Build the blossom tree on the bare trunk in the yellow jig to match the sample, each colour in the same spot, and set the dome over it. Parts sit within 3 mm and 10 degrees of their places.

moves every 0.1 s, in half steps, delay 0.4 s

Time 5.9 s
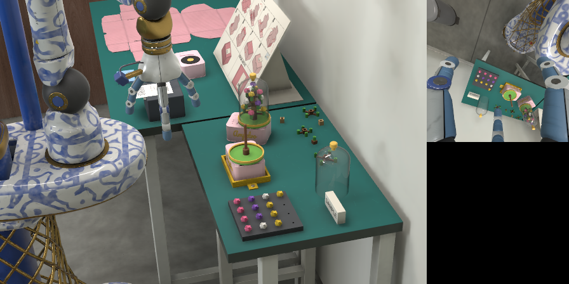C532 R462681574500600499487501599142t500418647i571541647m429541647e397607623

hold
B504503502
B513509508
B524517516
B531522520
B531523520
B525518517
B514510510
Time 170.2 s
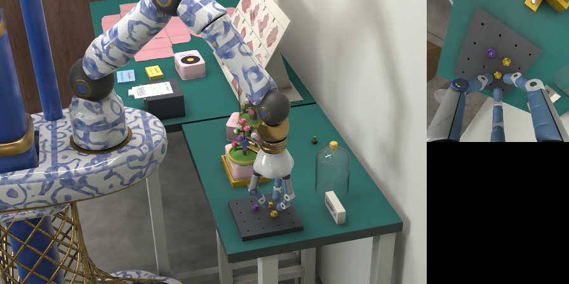C532 R520748583500600500598500521023t500481647i517510647m483510647e470632619

hold
hold
Rt500504500i497498500m503498500
Rt500506500i495497500m505497500
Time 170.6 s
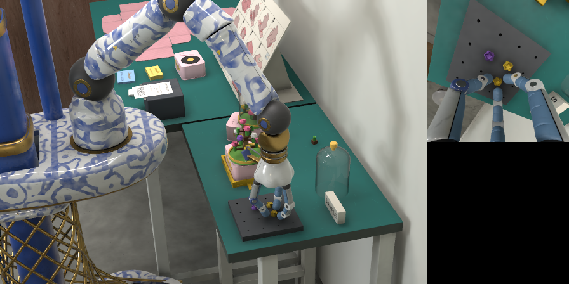C532 R520754583500600500598500521023t500481647i517510647m483510647e473635619

Rt500506500
Rt500506500i495497500m505497500
Rt500502499
Rt500504498i495497497m505497497
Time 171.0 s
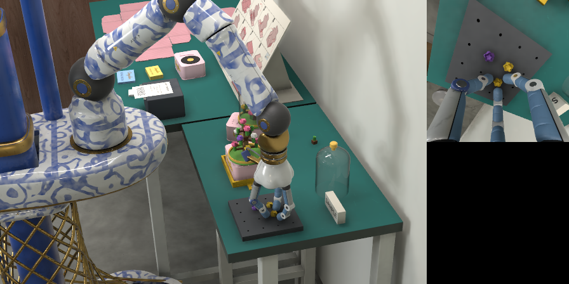C532 R520754583500600500598500521020t500483647i516509647m484509647e473635618

Ri495497496
hold
hold
hold
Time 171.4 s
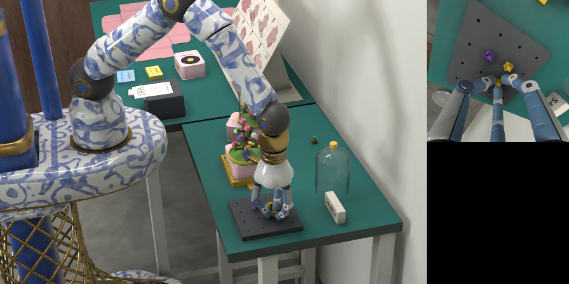C532 R520754583500600500598500521013t500487647i513507648m487508648e473635618

R499482503
R499464507
R495450522
R492446539
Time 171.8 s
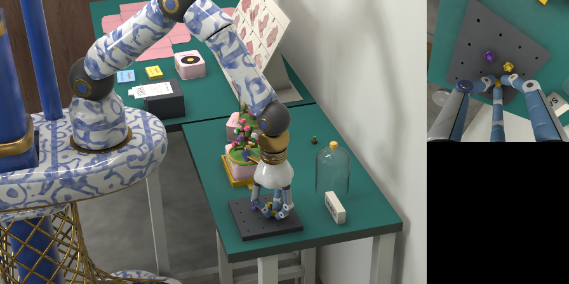C532 R520754583500600500598500521012t500487647i512507646m487507647e473635618

R487442561
R484438578
R481436586
R481436586
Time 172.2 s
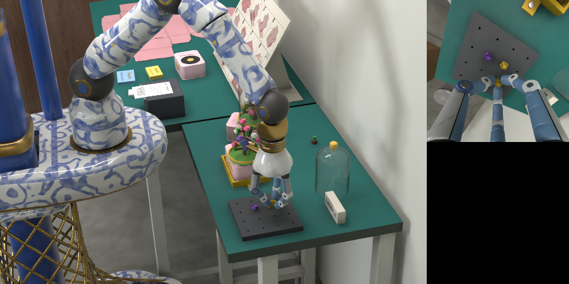C532 R519745587500600500598500521012t500487647i512507646m487507647e468629623

R481436586
R483436585
R481436586
R482440584
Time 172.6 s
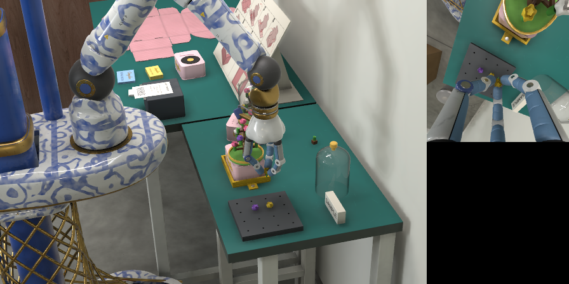C532 R516733602501600500598499521012t500487647i512507646m487507647e461622631

R485456576
R488474563
R491496546
R494508529
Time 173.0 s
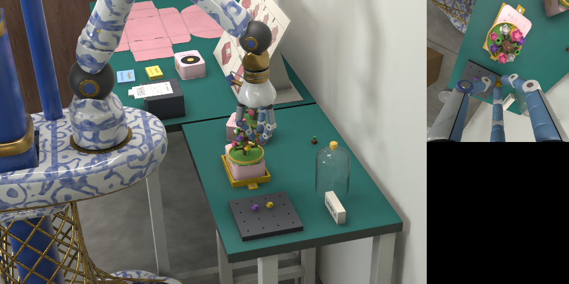C532 R513720620501600500598499521012t500487647i512507646m487507647e448614639

R498510514
R498506505t500504498i496498499
hold
R500500500
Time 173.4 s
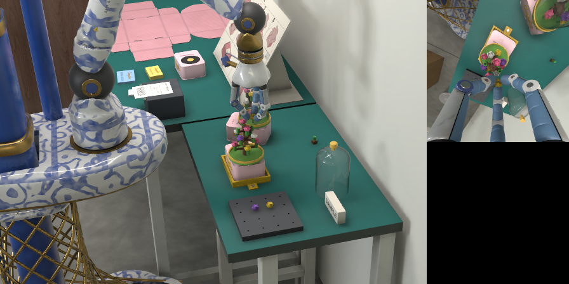C532 R510716632500600500598500521012t500487647i512507646m487507647e441611642

hold
hold
R500500500
R500504500
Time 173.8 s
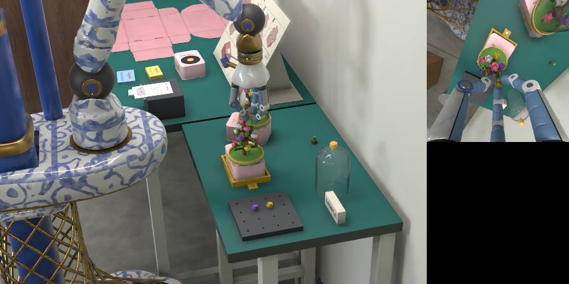C532 R510717633500600500598500521012t500487647i513508647m487508647e442611642

R500508500
R500512500
R500510500
R500506500
R500504500
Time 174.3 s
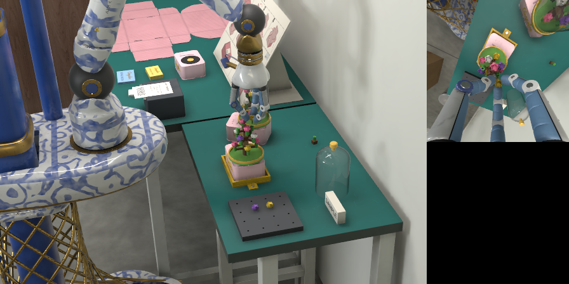C532 R510718633500600500598500521012t500487647i513508647m487508647e442611642

hold
hold
hold
hold
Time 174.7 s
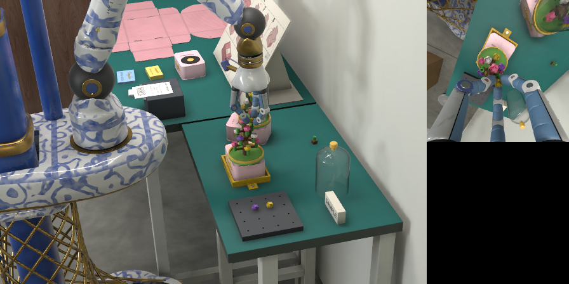C532 R510720633500600500598500521012t500487647i513508647m487508647e443612642

hold
Rt500503499i496498498m504499499
Rt500501500i499499500m501500500
Rt500499500i501500500m499500500
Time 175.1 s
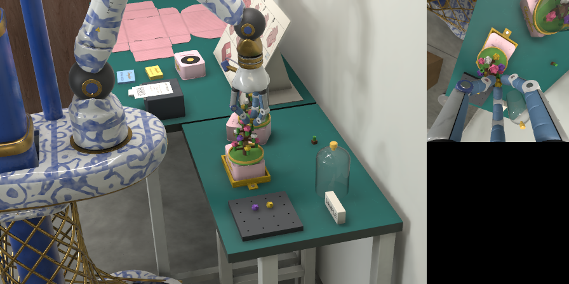C532 R510720633500600500598500521012t500487647i513508647m487508647e443612642

Rt500499500i501501500m499500500
Rt500498500i502501500m498501500
Rt500497500i502501500m498501500
Rt500495500i504502500m496502500
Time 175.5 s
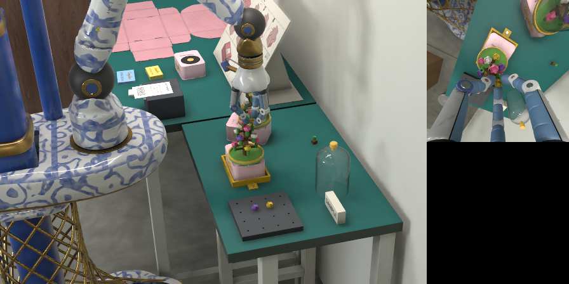C532 R510720633500600500598500521013t500487647i513508647m487508647e443612642

Rm498501499
Ri502501499
hold
hold
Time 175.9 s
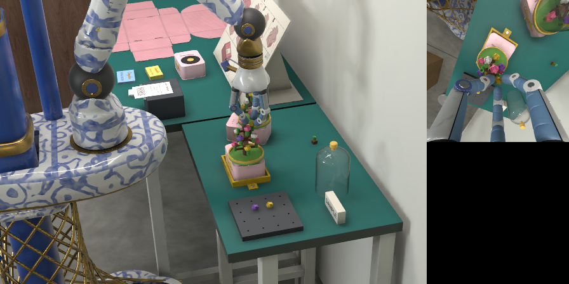C532 R510720633500600500598500521018t500484647i515509647m485509647e443612642

hold
R501486497500498500500
R503474492500496500500
R502478481500488500500
R504490471500480500500
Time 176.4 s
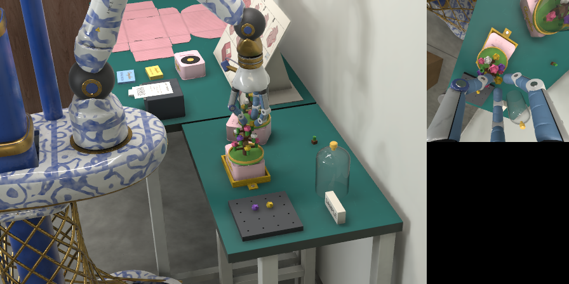C532 R510720633500600500598500521023t500481647i517510646m483510646e443612642

R508504461500472500500
R511514453500466500500
R512522450500462500500
R511528448500462500500
